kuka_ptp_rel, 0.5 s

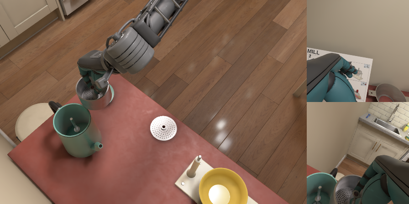R joints 14 68 -18 95 31 -88 106, 499 -607 254, 18 1 -98, 1 -100 -1, 4, tips 15 33 124, 16 59 125, 7 45 63, -10 43 56. L joints 13 14 -34 129 2 -82 78, 486 14 338, 23 -61 -76, -93 -38 2, 96, tips 15 12 123, 21 -106 124, 4 -106 125, -13 -107 122. Torso joints 609. Camera 705 -238 915, -37 -29 -88, -65 76 2

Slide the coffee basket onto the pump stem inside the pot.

R: PTP_REL {A1 17.47, A2 -12.93, A3 -6.86, A4 -19.83, A5 -8.81, A6 2.99, A7 -9.79}
R: GRIP(0.0)
R: SET_thumb({thumb_x 0.1, thumb_y 1.9, thumb_z -1.9})
R: SET_index({index_x 0.3, index_y -3.3, index_z -1.4})
R: SET_middle({middle_x 0.1, middle_y -0.7, middle_z 0.3})
R: SET_ring({ring_x 0.0, ring_y -0.4, ring_z 0.3})
